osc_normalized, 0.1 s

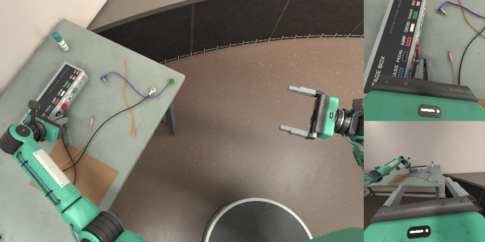R 509 -67 246, 56 82 -7, 83 -56 5, 110. L 761 628 43, 47 -37 -80, -68 -73 -6, 7. Camera 340 288 959, 30 -8 -95, -29 -96 -1

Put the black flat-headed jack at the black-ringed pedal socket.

[0.000, 0.000, 0.000, 0.000, 0.000, 0.000, -1.00, 0.013, 0.013, 0.001, 0.000, 0.000, 0.000, 0.61]
